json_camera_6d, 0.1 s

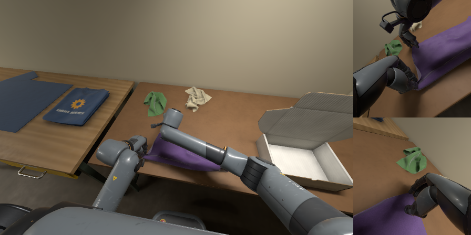R -49 53 746, -1 65 76, -17 -75 64, 34, tips 16 22 124, 26 71 125, 6 72 125, -15 71 121. L -160 167 614, 1 66 75, -23 73 -64, 0, tips 17 -36 125, 24 -51 125, 6 -50 126, -13 -47 121. Base. Head 9 49. Camera 624, 0 -66 -75
{"right": {"position": [-0.049, 0.053, 0.746], "rotation": [-0.986, 0.120, -0.116, -0.166, -0.747, 0.643], "gripper": 0.034, "thumb": [0.016, 0.022, 0.124], "index": [0.026, 0.071, 0.125], "middle": [0.006, 0.072, 0.125], "ring": [-0.015, 0.071, 0.121]}, "left": {"position": [-0.160, 0.167, 0.614], "rotation": [0.972, 0.169, -0.163, -0.235, 0.728, -0.644], "gripper": 0.000, "thumb": [0.017, -0.036, 0.125], "index": [0.024, -0.051, 0.125], "middle": [0.006, -0.050, 0.126], "ring": [-0.013, -0.047, 0.121]}, "base": [0.000, 0.000, 0.000], "head": [0.151, 0.852]}

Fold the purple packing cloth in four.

{"right": {"position": [-0.050, 0.054, 0.747], "rotation": [-0.986, 0.120, -0.115, -0.166, -0.747, 0.643], "gripper": 0.034, "thumb": [0.016, 0.022, 0.124], "index": [0.026, 0.072, 0.125], "middle": [0.006, 0.072, 0.125], "ring": [-0.014, 0.071, 0.121]}, "left": {"position": [-0.161, 0.167, 0.615], "rotation": [0.972, 0.169, -0.163, -0.235, 0.728, -0.644], "gripper": 0.001, "thumb": [0.021, -0.070, 0.110], "index": [0.023, -0.034, 0.117], "middle": [0.006, -0.040, 0.120], "ring": [-0.012, -0.047, 0.121]}, "base": [0.000, 0.000, 0.000], "head": [0.151, 0.852]}
